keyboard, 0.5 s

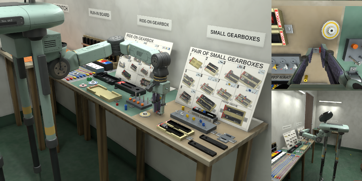R 111 598 1246, 0 100 0, -64 0 77, 24. Base. Camera 628, 0 37 93, 100 1 0

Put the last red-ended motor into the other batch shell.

> d2 r23 s4 x10
